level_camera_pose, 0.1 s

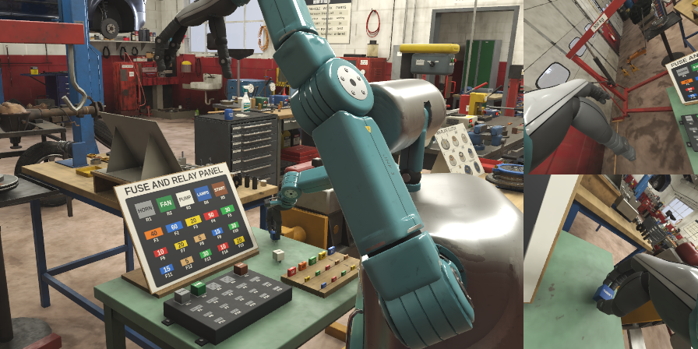R 54 602 1566, -1 100 2, -32 -2 95, 27, tips 15 23 124, 24 65 125, 6 66 125. L -118 31 882, -10 100 2, 98 10 -19, 96, tips 15 12 123, 21 -106 124, 4 -106 125. Base. Camera 639, 0 25 97, 100 -2 0
R514651641499600502468498595027t500500500i500500500m500500500 L471508470490600502598510481096t500500500i500500500m500500500 B500500500

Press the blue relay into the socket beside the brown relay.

R513645641499600502467498595008t502526492i498490497m499488495 L471508471
